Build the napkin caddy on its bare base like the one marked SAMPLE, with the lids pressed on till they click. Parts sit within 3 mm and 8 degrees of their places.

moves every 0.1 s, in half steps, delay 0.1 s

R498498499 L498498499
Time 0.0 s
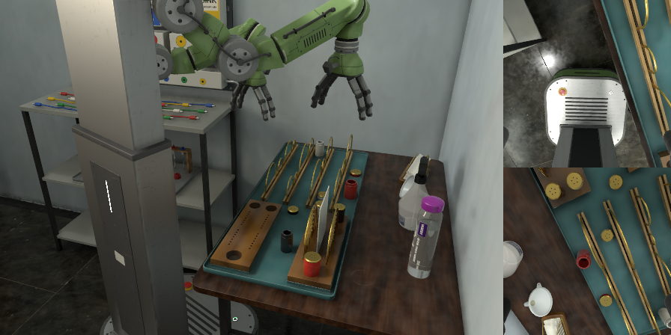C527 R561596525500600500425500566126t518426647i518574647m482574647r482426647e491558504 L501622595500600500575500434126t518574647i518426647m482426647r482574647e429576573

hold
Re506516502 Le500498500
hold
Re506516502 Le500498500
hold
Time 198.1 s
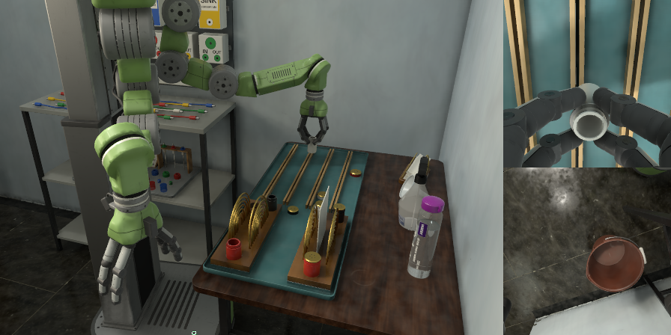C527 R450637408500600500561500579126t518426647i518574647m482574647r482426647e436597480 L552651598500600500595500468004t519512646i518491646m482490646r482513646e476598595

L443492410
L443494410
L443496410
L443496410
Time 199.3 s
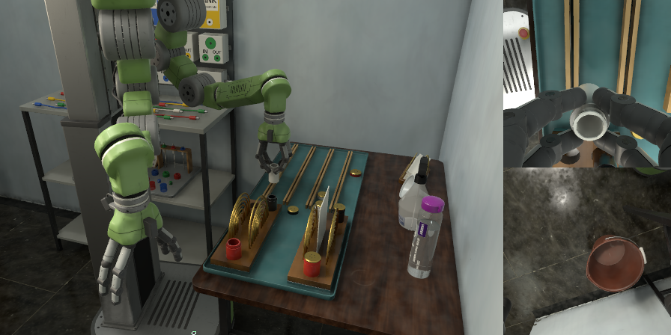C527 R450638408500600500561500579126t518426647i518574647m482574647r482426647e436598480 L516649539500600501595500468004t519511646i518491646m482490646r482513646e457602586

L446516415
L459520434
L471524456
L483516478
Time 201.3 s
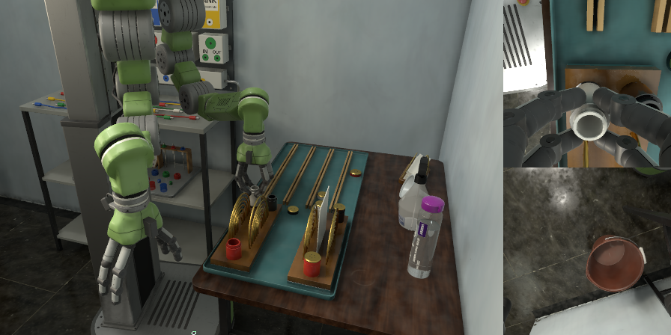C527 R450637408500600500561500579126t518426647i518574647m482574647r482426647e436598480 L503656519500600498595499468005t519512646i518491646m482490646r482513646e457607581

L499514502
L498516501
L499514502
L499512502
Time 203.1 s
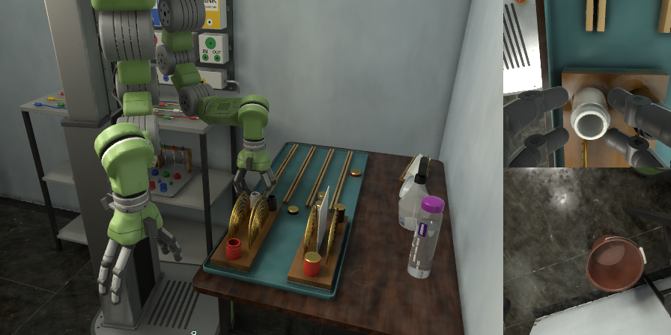C527 R450637408500600500561500579126t518426647i518574647m482574647r482426647e436598480 L503660519500600498595499468030t519523647i518477647m482477647r482523647e457609581

L497472503
L497472503
L499480502
hold
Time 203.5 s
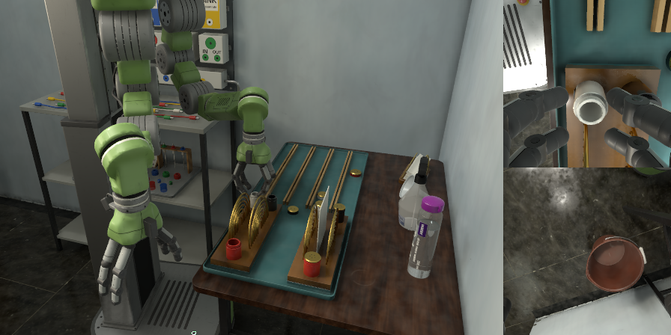C527 R450637408500600500561500579126t518426647i518574647m482574647r482426647e436598480 L503655519500600497595499468029t519522647i518478647m482477647r482523647e457607581

hold
hold
L513488512500490500500t500505500i500495500m500496500r500504500
L532478524500480500500
L552480536500472500500i500496500m500496500
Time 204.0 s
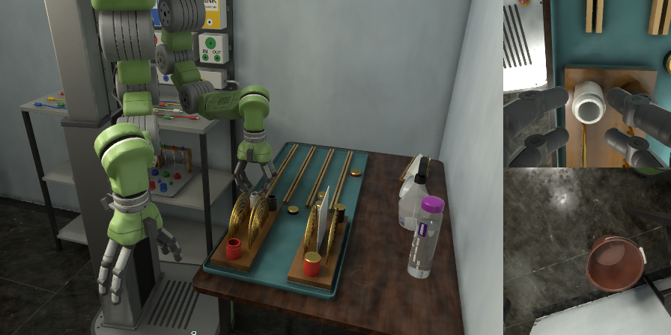C527 R450638408500600501561500579126t518426647i518574647m482574647r482426647e436598480 L504654520500600498596499471030t519523647i518477647m482477647r482523647e458606581

L564488546500466500500
L571494550500464500500
L571498550500464500500
L571500550502464501500
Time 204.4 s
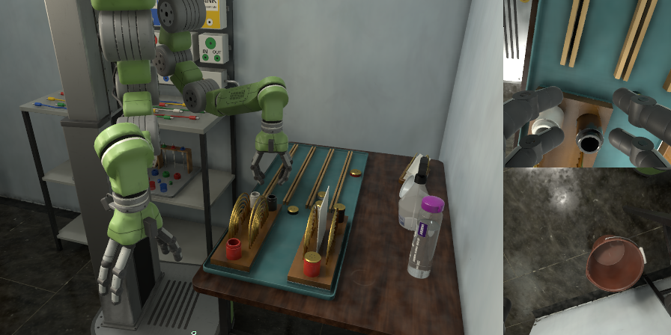C527 R450637408500600500561500579126t518426647i518574647m482574647r482426647e436598480 L517651529500600498600500494038t519527647i518473647m482473647r482527647e462605581

L569502550502464501500
L569504550501464498500
L571504550501464498500
L571506550500464500500
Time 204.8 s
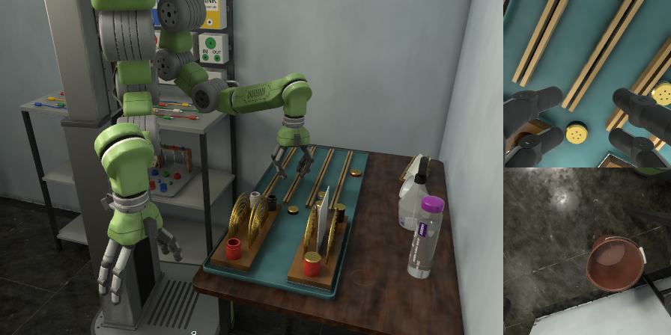C527 R450638408500600501561500579126t518426647i518574647m482574647r482426647e436598480 L533651539500600498598500522038t519527647i518473647m482473647r482527647e469605581

L571506550501464498500
L568508552502464499500
L569508550502464501500
L569508550501464498500
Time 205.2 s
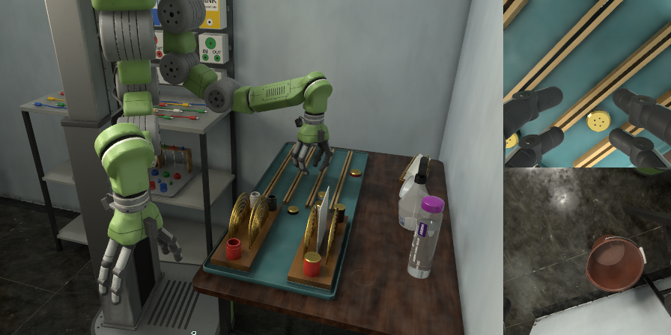C527 R450637408500600500561500579126t518426647i518574647m482574647r482426647e436598480 L549653550500600499588501548038t519527647i518473647m482473647r482527647e479604581

L569510550501464498500
L569512550501464498500
L569512550501464498500
L569514550501464498500
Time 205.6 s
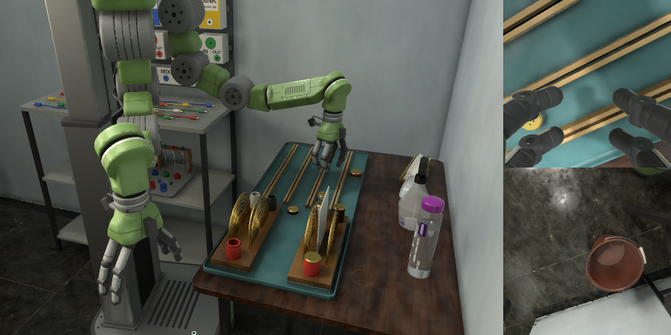C527 R450637408500600500561500579126t518426647i518574647m482574647r482426647e436598480 L564656561500600499571501570038t519527647i518473647m482473647r482527647e491602582

L569516550501464498500
L569520548500464500500
L564522544500466500500
L554528537501470498500
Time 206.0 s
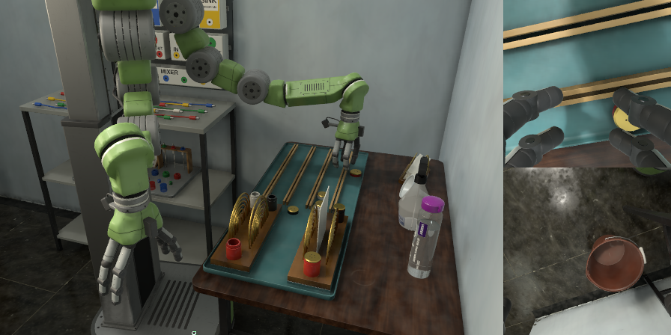C527 R450637408500600500561500579126t518426647i518574647m482574647r482426647e436598480 L580660572499600499549501587038t519527647i518473647m482473647r482527647e504597585

L540530528501474496500
L520518516501484498500
hold
hold
